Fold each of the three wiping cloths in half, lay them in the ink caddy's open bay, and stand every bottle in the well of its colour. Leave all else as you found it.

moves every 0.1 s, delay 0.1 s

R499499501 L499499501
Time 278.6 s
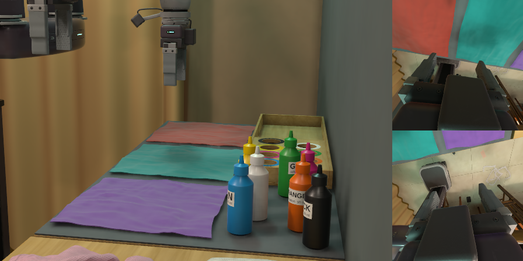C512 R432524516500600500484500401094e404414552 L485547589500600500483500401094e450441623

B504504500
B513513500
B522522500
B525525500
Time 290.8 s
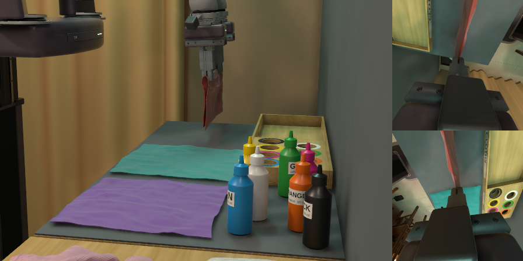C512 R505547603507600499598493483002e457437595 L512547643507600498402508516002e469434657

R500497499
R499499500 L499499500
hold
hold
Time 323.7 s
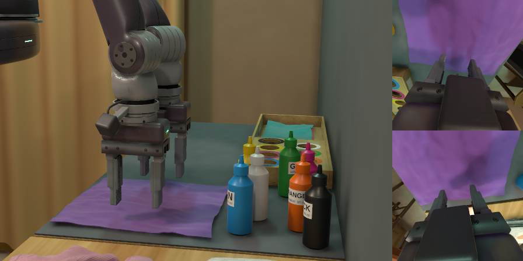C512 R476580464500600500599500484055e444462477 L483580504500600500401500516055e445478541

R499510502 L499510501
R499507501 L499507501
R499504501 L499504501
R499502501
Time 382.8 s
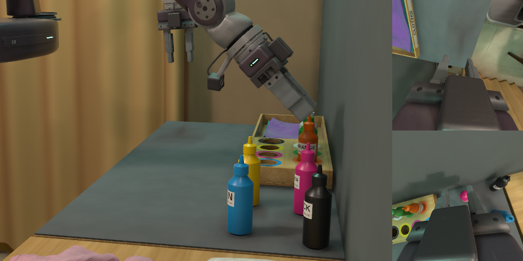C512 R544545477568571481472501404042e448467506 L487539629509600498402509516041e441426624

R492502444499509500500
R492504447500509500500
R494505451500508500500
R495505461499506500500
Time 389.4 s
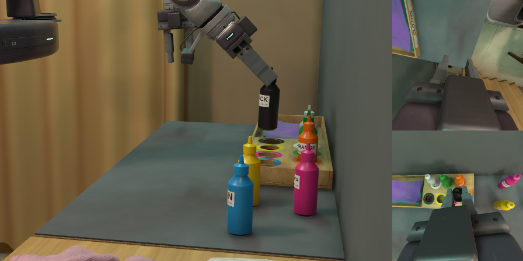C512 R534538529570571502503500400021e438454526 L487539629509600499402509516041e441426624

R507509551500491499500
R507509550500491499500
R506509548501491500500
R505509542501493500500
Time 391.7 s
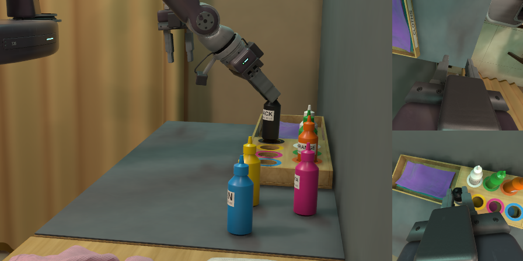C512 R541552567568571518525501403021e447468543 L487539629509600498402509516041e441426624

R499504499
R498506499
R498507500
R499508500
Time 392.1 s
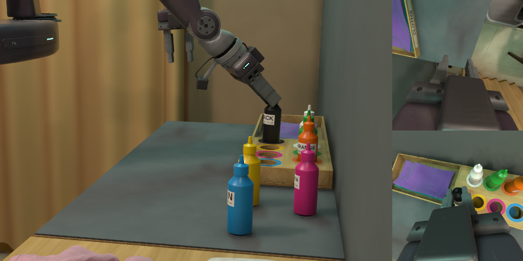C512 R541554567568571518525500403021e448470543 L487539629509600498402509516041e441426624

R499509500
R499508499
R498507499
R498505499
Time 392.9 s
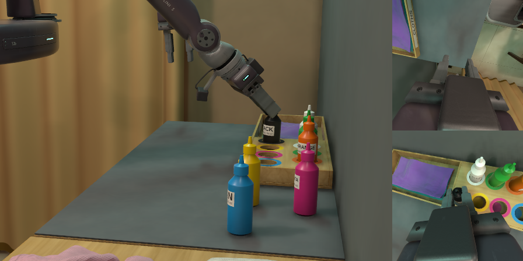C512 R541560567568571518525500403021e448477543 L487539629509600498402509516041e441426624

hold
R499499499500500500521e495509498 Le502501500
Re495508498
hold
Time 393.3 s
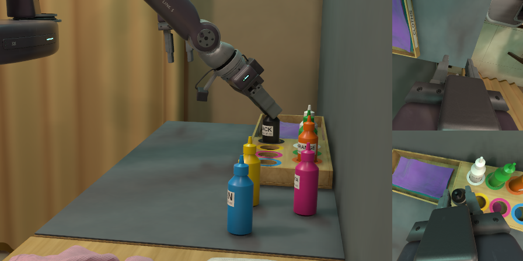C512 R541560567568571518525500403042e447478543 L487539629508600498402509516041e441426624

R499498500
hold
hold
hold
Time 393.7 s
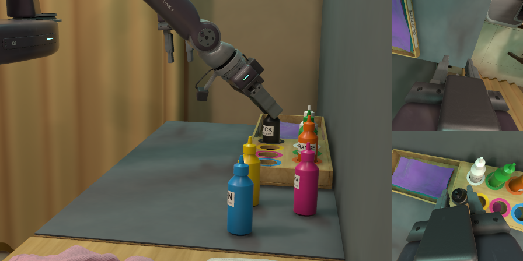C512 R541560567568571518525500403042e446479542 L487539629508600498402509516041e442426624

hold
R497492499
R495483499
R492475499
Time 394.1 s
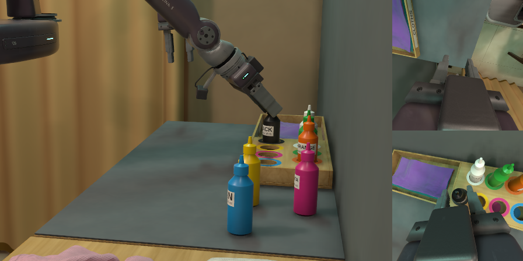C512 R541558567568571518525501403042e446478542 L487539629508600498402509516041e441426624

R491472498
R491477497
R491484493
R491489483500502500500
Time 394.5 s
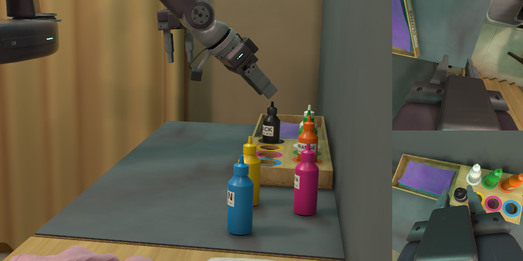C512 R537548566568571518525500403042e443468542 L487539629508600498402509516041e442426624

R490492472500504500500
R488494461500506500500
R487495453500508500500e486495480 Le501500501
R487495448501509500500e485497479
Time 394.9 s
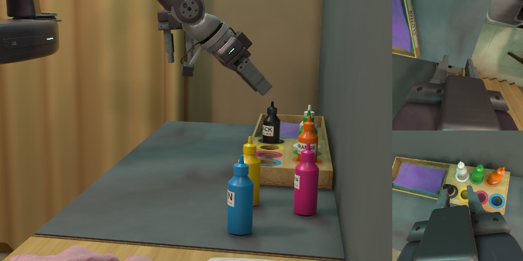C512 R533545553570571513518500402042e439463537 L487539629508600498402509516041e442426624

R487496445500510500500e485498478 Le501501500
R488498445500510500500e487499479 Le502500500
R488499447500509500500e489501481 Le503500500
R488501447500510501500
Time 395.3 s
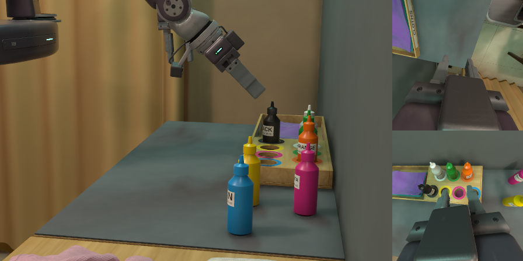C512 R528544531571571503504501400042e432462528 L487539629508600498402509516041e442425624

R488501446500510501500
R488502443500511500500
R488503442500511500500
R488505444500511500500
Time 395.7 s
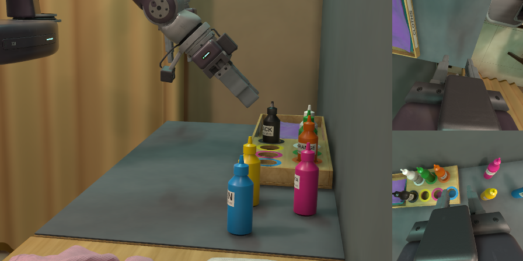C512 R524545509570571493489501401042e428463521 L487539629508600498402509516041e442425624

R488505449500510500500
R490506459499508500500
R492507470499506500500
R496508482
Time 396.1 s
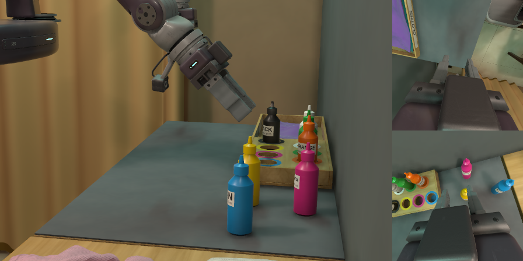C512 R520547490568571484476501403042e426465514 L487539629509600499402509516041e442425624

R498510491
R499514496500501500500
R501517499
R503520499
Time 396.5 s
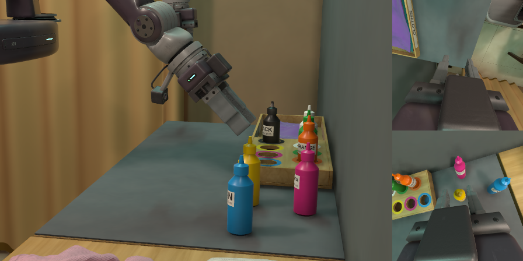C512 R520552487568571482474500403042e426470512 L487539629509600499402509516041e442425624

R503521499
R502517499
R501512500
hold
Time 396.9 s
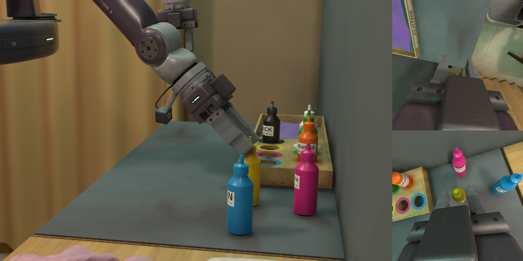C512 R522561486568571482474500404042e429477512 L487539629509600499402509516041e442425624

hold
hold
R499499500
R499499500500500499494
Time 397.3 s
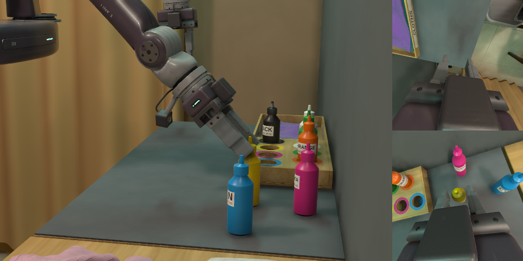C512 R522562486568571482474500404042e429479512 L487539629509600499402509516041e442425624

hold
R499499500500500500494
R499499500500500500494
R499499500500500500494
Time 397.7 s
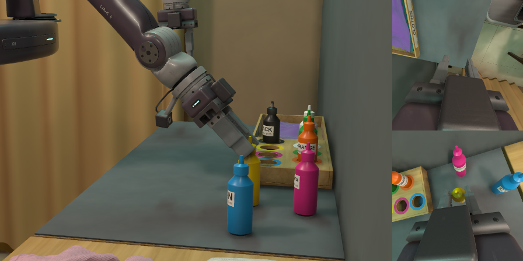C512 R522562486568571482474500404030e429479512 L487539629509600499402509516041e442425624

R499499500500500500494
R499499500500500500494
R499499500500500500494
R499499499500500500494
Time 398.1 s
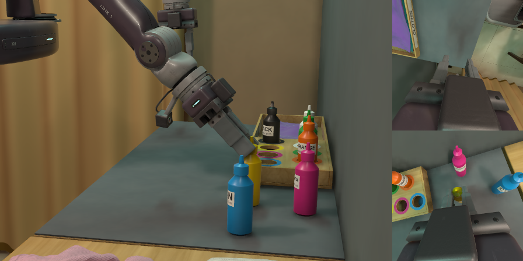C512 R522562486568571482474500404022e429479512 L487539629509600499402509516041e442425624

hold
hold
hold
R499493500
R499485501
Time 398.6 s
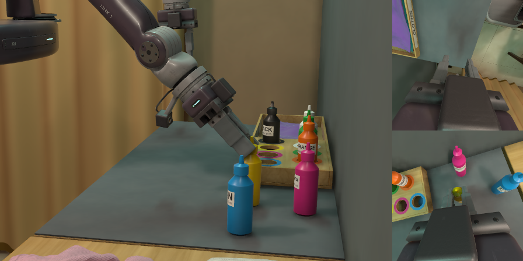C512 R522562486568571482474500404021e429479512 L487539629509600499402509516041e442425624

R500478503500499500500
R501475506500498500500
R503475511500497500500e503478503 Le500501500
R505478518500497500500e506478505 Le499501500
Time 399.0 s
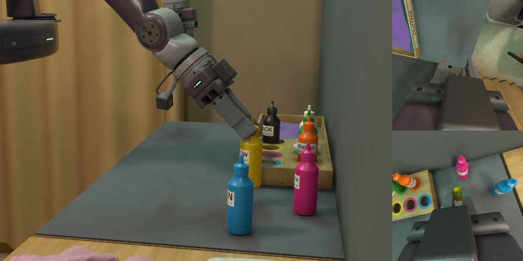C512 R522553488568571483476500403021e428472512 L487539629508600499402509516041e442425624

R508482529500495500500e506483509 Le499501500
R511484539500492499500e506487513 Le500502500
R512488544500491500500e506493515
R512492545500491500500e508496515 Le500500500
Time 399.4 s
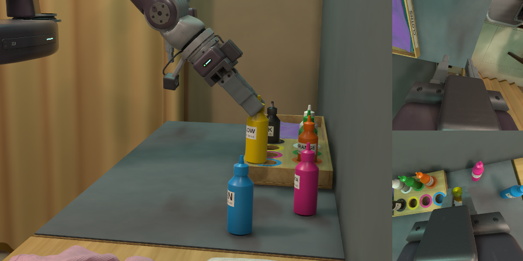C512 R526546501570571489484500401021e431464516 L487539629509600499402509516041e441426624

R511496546500491500500e508500516
R510499548500491499500e508503517
R511499548501491499500e510503517 Le501500500
R510500547501491500500e510504517
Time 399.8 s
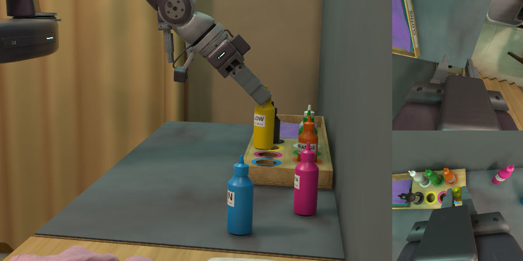C512 R531545521570571498497500400021e434463523 L487539629509600499402509516041e441426624

R509500544500492500500e510504516 Le500501500
R508500540500492499500e508506515
R506503535500493500500e507509513
R505505531500495500500e507510512
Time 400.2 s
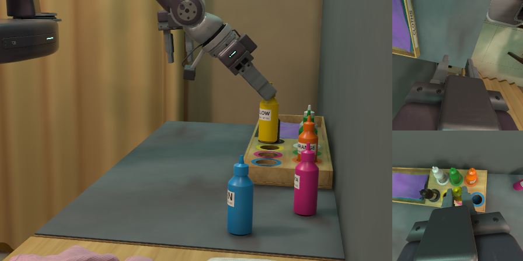C512 R535546539570571507509500400021e438463529 L487539629508600499402509516041e441426624

R505508527501496499500e508512511
R504510523500496499500e507513510
R502508517500497500500e506510507
R501504510500498500500e504506504
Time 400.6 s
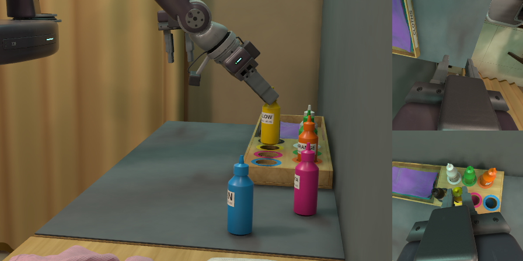C512 R538550549570571511515500401021e441468534 L487539629509600499402509516041e441426624

R499502505
hold
hold
hold
R499499500
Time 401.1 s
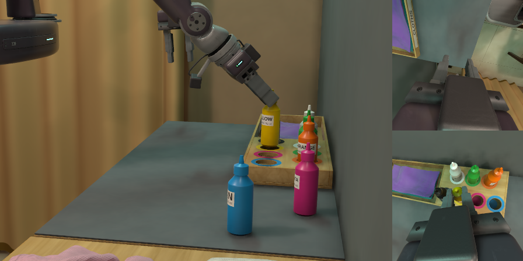C512 R538551551569571512516500401021e442469536 L487539629509600498402509516041e441426624

R499501500
R499503500
R498504500
R498505500
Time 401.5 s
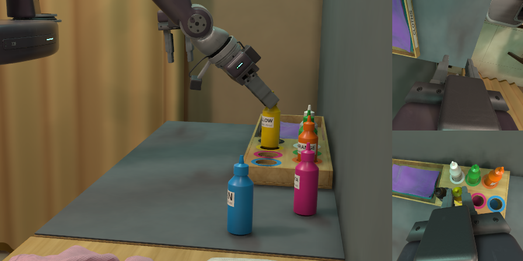C512 R538552552569571512516500401021e443470536 L487539629508600498402509516041e441426624

R498507499
R499509499
R499509499
R498508500
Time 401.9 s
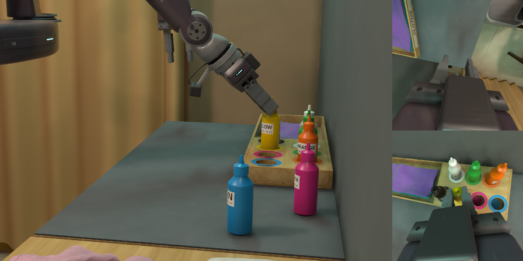C512 R538556552569571512516500401021e443472536 L487539629509600498402509516041e441426624

R499506500
R499505500
R499503499
R498501499
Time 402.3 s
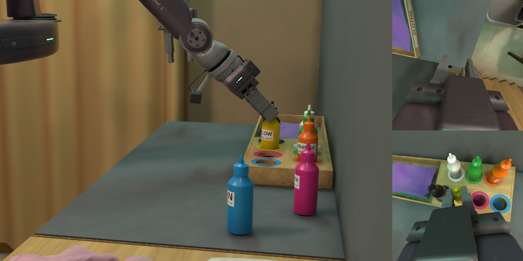C512 R538559552569571512516500401021e443476536 L487539629509600498402509516041e441426624

hold
R499498500
hold
R499499500500500500521
hold
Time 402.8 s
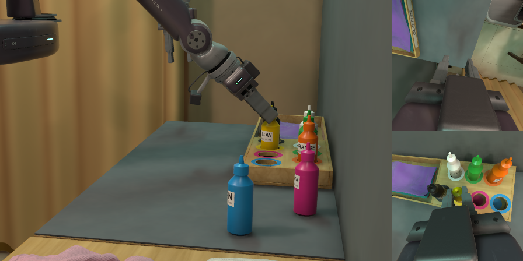C512 R538560552569571512516500401021e443477536 L487539629509600498402509516041e441426624

hold
R499498499
hold
hold
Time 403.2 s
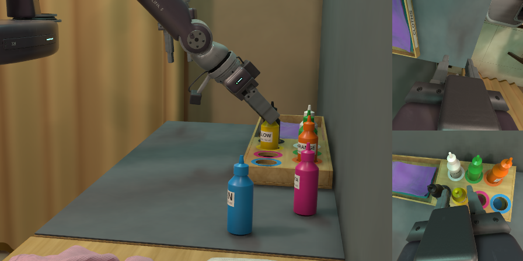C512 R538560552569571512516500401042e443477536 L487539629509600498402509516041e441426624

hold
R496491500
R494483500
R493476499
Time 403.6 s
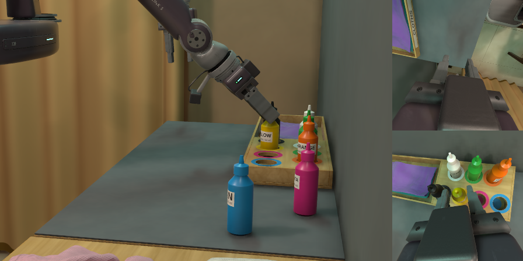C512 R538559552569571512516500401042e443475536 L487539629508600498402509516041e441426624

R492473498
R494477495
R497485489500501500500
R500489478500504500500
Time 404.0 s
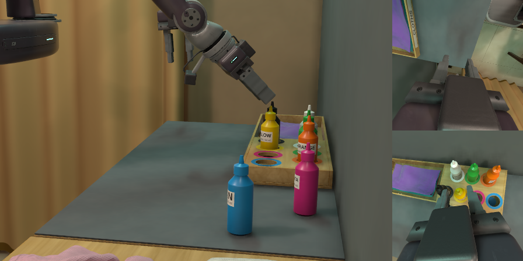C512 R535549551570571512516500401042e440466535 L487539629508600498402509516041e441426624

R501492466501506500500
R502493455500508500500
R502495447500509500500
R502495444500510500500e505495479 Le500500500
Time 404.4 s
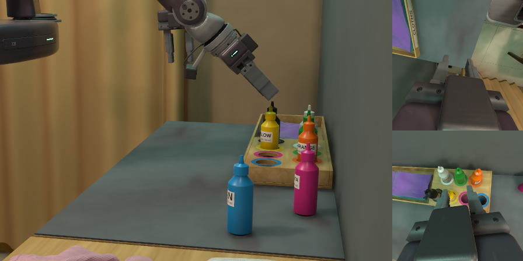C512 R536545538570571506508501400042e438464530 L487539629508600498402509516041e441426624

R502498443500511500500e507495479
R503499445500510500500e507498480
R503500447500509500500e507501479 Le501500500
R503501445500509500500e507505478
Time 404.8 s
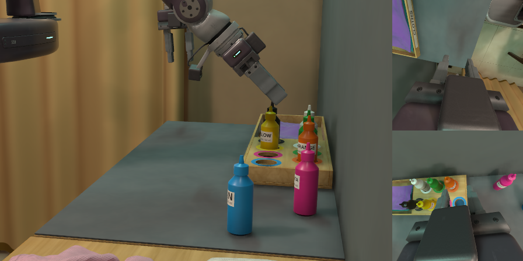C512 R538544515570571496494501400042e440463521 L487539629509600498402509516041e441426624

R502503443499510500500e507507477
R503504443499510500500e508509477
R504505447500509500500e509511478
R504507456500508500500
